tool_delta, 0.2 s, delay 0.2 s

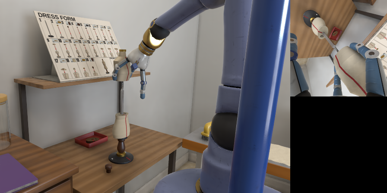R -75 139 952, -50 78 37, -63 -62 47, 114, tips 0 -106 132, 41 18 149, -41 17 149. Base. Camera 492, 1 21 98, 100 -4 0

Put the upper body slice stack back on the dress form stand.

R498493510499501499485t500501500i482497497m517497498 B500500500
